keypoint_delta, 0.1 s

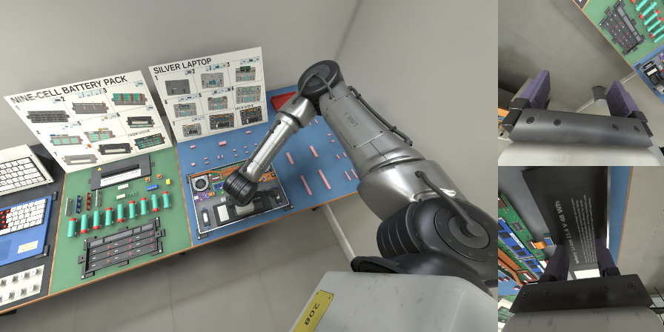R -23 654 192, 0 100 0, 31 0 -95, 46. L -531 278 -128, 0 100 0, 67 0 74, 94. Base. Head -48 62. Camera 694, 0 88 47, 100 0 0

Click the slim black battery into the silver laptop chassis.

R500505499 L500500500 B500500500 E500500
